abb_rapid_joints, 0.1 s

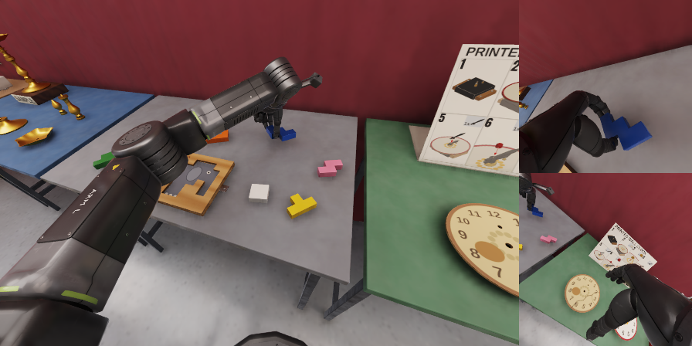R joints 31 113 32 115 -66 89 -145, 366 -346 1093, 0 0 -100, 100 0 0, 96, tips 15 -12 123, 21 106 124, 4 106 125, -13 107 122, -28 104 102. L joints 101 18 -76 63 45 -91 77, 725 167 827, 0 0 -100, -80 -60 0, 44, tips 15 -16 124, 23 -75 125, 6 -75 125, -10 -40 58, -21 -40 52. Torso joints 129. Base. Head 17 33. Camera 205 24 1199, 63 25 -73, 29 -95 -8
T_ROB_R: MoveAbsJ [31.2,113.3,32.1,114.9,-65.9,89.5,-144.7], vmax, fine, tool0;
T_ROB_R: g_MoveTo 96.0;
T_ROB_R: Set_thumb [14.9,-12.0,123.1];
T_ROB_R: Set_index [21.1,105.6,124.2];
T_ROB_R: Set_middle [3.9,106.3,125.3];
T_ROB_R: Set_ring [-12.6,106.7,121.6];
T_ROB_R: Set_little [-28.2,104.4,102.2];
T_ROB_L: MoveAbsJ [100.8,18.5,-76.3,62.8,44.6,-91.5,76.7], vmax, fine, tool0;
T_ROB_L: g_MoveTo 44.1;
T_ROB_L: Set_thumb [14.9,-16.0,124.3];
T_ROB_L: Set_index [23.4,-75.1,125.2];
T_ROB_L: Set_middle [6.0,-75.1,125.0];
T_ROB_L: Set_ring [-9.6,-40.2,57.7];
T_ROB_L: Set_little [-21.1,-40.3,52.4];
Set_torso [129.4];
Set_base [0.0,0.0,0.0];
Set_head [17.3,33.3];

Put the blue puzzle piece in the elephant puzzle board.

T_ROB_R: MoveAbsJ [31.2,113.4,32.2,114.8,-65.8,89.6,-144.8], vmax, fine, tool0;
T_ROB_L: MoveAbsJ [100.6,30.4,-75.0,76.0,50.7,-84.8,62.7], vmax, fine, tool0;
T_ROB_L: g_MoveTo 29.3;
T_ROB_L: Set_thumb [16.1,-34.5,121.3];
T_ROB_L: Set_index [22.6,-65.9,123.5];
T_ROB_L: Set_middle [5.6,-65.9,122.5];
T_ROB_L: Set_ring [-10.3,-40.9,57.2];
T_ROB_L: Set_little [-21.0,-40.9,51.9];
Set_torso [128.5];
Set_base [0.0,0.1,0.0];
